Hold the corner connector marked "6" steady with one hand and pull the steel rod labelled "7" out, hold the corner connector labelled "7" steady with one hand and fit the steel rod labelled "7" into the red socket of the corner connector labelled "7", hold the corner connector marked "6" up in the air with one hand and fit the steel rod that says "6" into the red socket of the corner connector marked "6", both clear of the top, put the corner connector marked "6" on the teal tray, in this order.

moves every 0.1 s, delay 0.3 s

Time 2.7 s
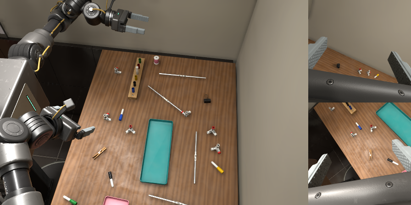C556 R438705374528575560582514444110e439658275 L492702482598513484488471405110e397728535

hold
B505500503
B518500511
B534501522
L505503501 B547501531
B552502533
B549501530
B538501524
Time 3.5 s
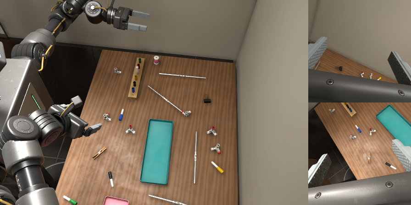C556 R449705377525575561585513449110e456658279 L497701488599513489494471405110e400728536

B523500513
L495497498
L496497498
hold
hold
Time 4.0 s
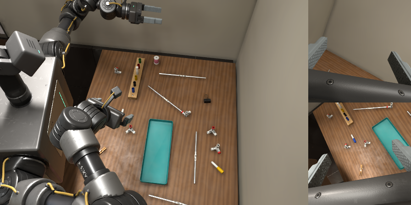C556 R467705384520575563588514455110e480658285 L507702497599513496500471404110e405728538

hold
R506504503500500500460 L504504498501501501460
R509508507500500499460 L506508494502503502460
R518516513501500498460 L511515489504505504460
R527523519501500496460 L517523485506508505460
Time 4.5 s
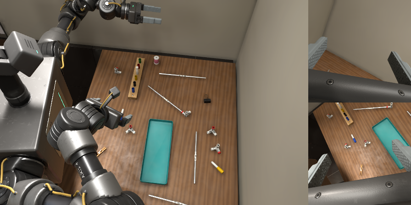C556 R467706384520575563588514455110e480658285 L507702497599514496500471404110e405728538

R536530524501500496460 L523530481508510507460
R540533527501501495464 L526534478509511507460
R542535528501501495500 L526534478510512507464
R541535528501501494500 L525534477510513507500
R541535529501501494500 L525534476510513507500
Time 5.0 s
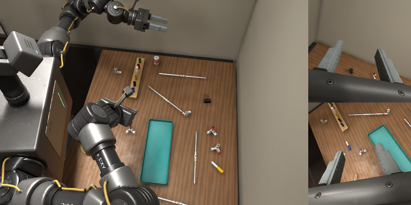C556 R481717394524573564589510455041e489671295 L516714489596524485489481402044e409724538

R542535529501501495500 L525535475510513506500
R541537528502501495500e511542515 L520537477509514506500
R538539526502500495500e508541513 L513540481509513506500
R534541524502500496500 L501544486507512506500
R531544523503501497500 L491548489506512507500
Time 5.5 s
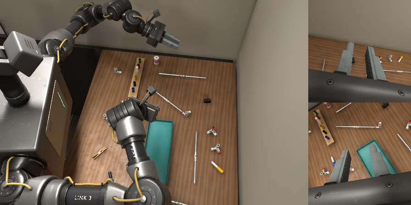C556 R501735408531570564589503454034e497691305 L528731478587538470469495405022e425734533

R529547522503501498500 L483552493505512508500
R528549522503501498500 L478554496505511508500
R528549521503500498500 L476555496504510507500
R527549520503500498500 L475554496504511507500e483512499
R527550520504500498500 L475556496505511507500e486512498
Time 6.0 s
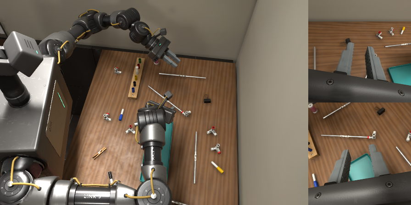C556 R517758419534567566589501454034e498713311 L524756473574552458450500413022e422740532

R527548520504501498500 L477554496505511507500e489511498
R525546519503501498500 L478551496505510506500
R522538517 L480544497504509506500
R516529512502500499500 L485533498503506504500
R511518508502500499500 L490522498502504503500
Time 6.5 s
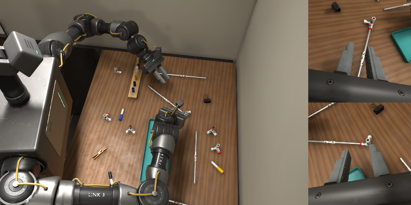C556 R530782429536563569589500454034e495732319 L512782471559563450435500424022e415745531

R506509503 L495510499502502501500
hold
hold
hold
hold
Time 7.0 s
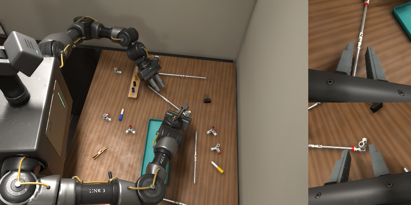C556 R535791433536561570589500454034e493738324 L508793470553567449430500428022e414747530

R502504504 L502505497
R505509508 L505512494
R508515514500501500500 L507520491
R511518516 L509524490
R508518515 L508523490
R506514510501501499500 L507517492500500500500
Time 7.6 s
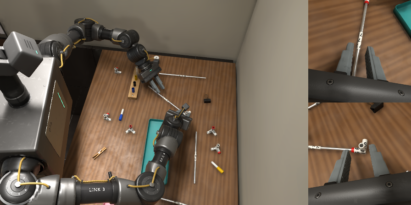C556 R536794436537561570588500453034e492739328 L509797468553567449430500428022e416751528

R503509505 L504511494
R502506502 L503507497
hold
R501502501
hold
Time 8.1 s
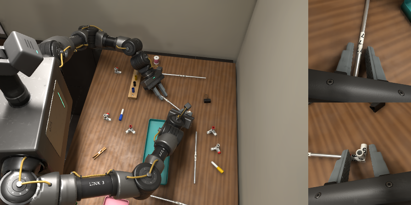C556 R539800441538560570588500452034e490742335 L512804465553567448430500428022e418756524

R501501500500500500466 L501504498500500500478
hold
R501500500
R501500500
hold
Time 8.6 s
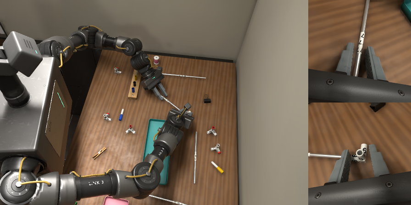C556 R539801441538560570588500452030e490742336 L512804465553567448430500428020e418756524

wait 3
R500500501 L501503500
R501500500 L500503501
R501500499500500500500 L498502502
R502500498499501499500 L497501504
R504499497 L495501505
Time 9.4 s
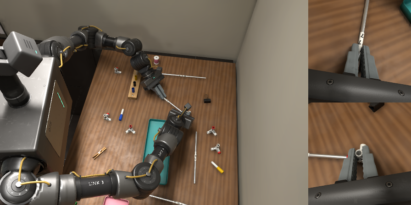C556 R539801440538560570588500452011e490742336 L512804465553567448430500428007e418756524

R505499495499502499500 L494500506
R507499493 L492500507501500501500
R509500491498503498500 L491500508
L490500509
L490500510
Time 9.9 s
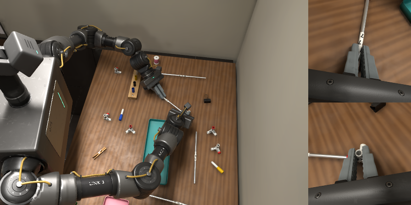C556 R539800441538560570588500452011e490742336 L511804466554566447430500428007e416756525

R502499498 L492499507
R498500501501500500500 L496499504
hold
L499499501
hold
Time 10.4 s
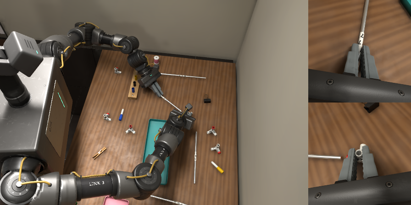C556 R541800439541561568587497450011e490742335 L508804469553567448430500428007e413753527

hold
R498500501500499500500
R497500502500499501523 L500497499
R496501503500499501500 L500491500
R497500502500499501500 L500484500
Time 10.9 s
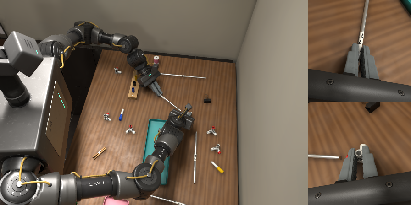C556 R541800439540560569587498451011e490742335 L507804470553567448430500428007e413753528

L499477500
R499499500 L498474498499502499500
R499498500 L495476492499506499500
R499495499 L491483484499510500500
R499492498 L486490475500514500500
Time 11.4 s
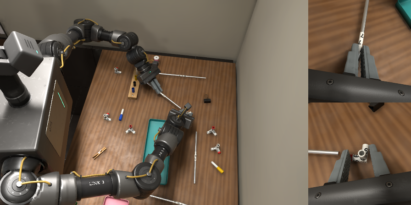C556 R539801440538561570588499452034e490742335 L507794469553567447429500430007e414748530

R498491497 L483496470500517500500
R498491496500499500500 L481499466500519500500
R499490496 L482500466500519500500
R499490497 L481500465500520500500
R498490498 L481500466500520500500
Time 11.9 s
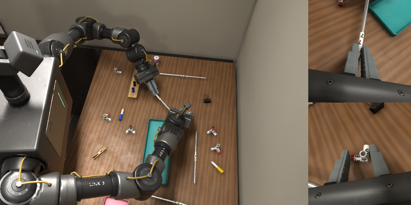C556 R539797439538561570588499453034e491740333 L499791456537567435413500451007e418748529

R498491497500500501500 L481499467500520500500
R499490497 L481499466500519500500
R499491497 L483502469500517500500
R499492498 L485507473500516500500
R499495498 L490516481500511500500e514506490
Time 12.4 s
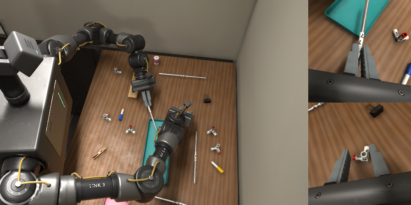C556 R538793438538561570588500453034e492738331 L491791441516567427402501479007e429752524

R499497499 L494524489500507500500e506506493
L497527496
L499523499
L500515500
L500508500501499500515
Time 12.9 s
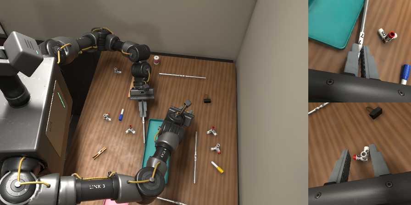C556 R538790437537561570588500453034e493736330 L487800432503567426400500496007e434756519

hold
L499500500500500500500
hold
L500500500
hold
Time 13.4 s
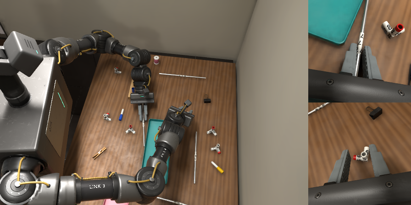C556 R538790437537561570588500453034e493736330 L487804432504567426400500496022e434758518

hold
hold
hold
L500499500
L500494500
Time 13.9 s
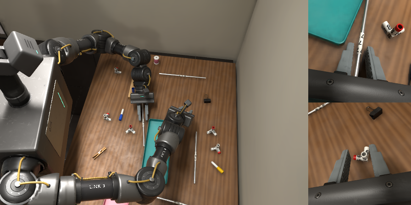C556 R538790437537561570588500453034e493736330 L487804432503567426400500496022e434758518

L500488500
R498499498500499500500 L503478499500499500500
R495497494500498500488 L509471498500497500512
R489495487500496500500 L519467497500493501500
R484494480499493500500 L529468495500489501500
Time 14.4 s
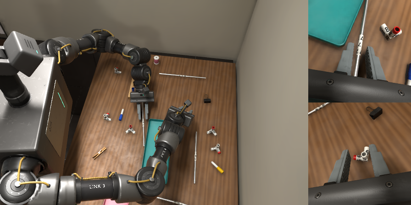C556 R537790437537561570588500453034e493736329 L487799432504567426400500495022e435756519

R478492473499491501500 L539472493499486500500
R474490469499489501500 L547477492499483500500
R471490468499488501500 L551481491499481500500
R470491471499488500500 L553483490500480499500
R469495481499488501500 L551489487500482499500
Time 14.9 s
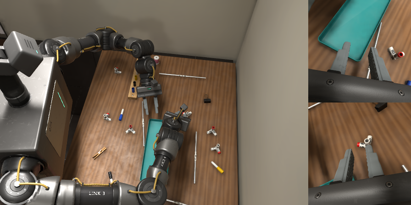C556 R529787427528562573593500464022e495734316 L502785430517567427403500476034e443752516

R467498493499489501500 L551494483500482499500
R465502509499490501500 L550502478500484500500
R465505520498491500500 L549507475500485500500
R463507527498490500500 L549511472500485499500
R463507529499491500500 L549512472500485499500
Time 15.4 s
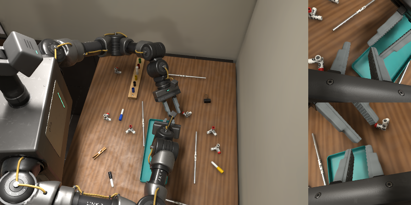C556 R513785420514563576598500482022e495732306 L528780423539566436415500448034e457754504

R463508530499491500500 L548513471500485499500
R464507529499492500500 L547512472500486499500
R467507527499492500500 L543512473501487499500
R472506522499493500500 L537510478501488499500
R480504515500495500500 L526507484500491499500
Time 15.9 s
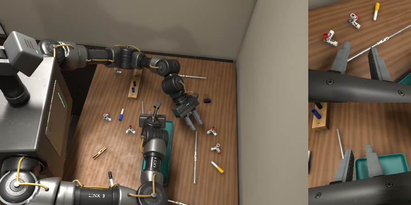C556 R495788434503565576600500497022e494735319 L552786409553566446429499429034e469757485

R486502510500497500500 L516505490500494499500
L508502496
hold
R500500500
hold
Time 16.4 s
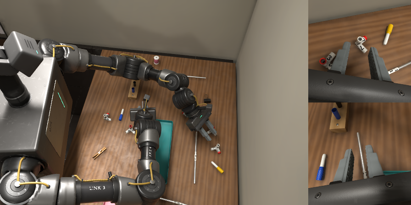C556 R486790441497566575600500505022e493736327 L564789401560565454439500421034e475756473

hold
R499506503 L504505496
R499514505 L508511492500499500500
R499523509 L513518487e504505479
R500527510500501501500 L516522486500498500500
R499525511 L514521487
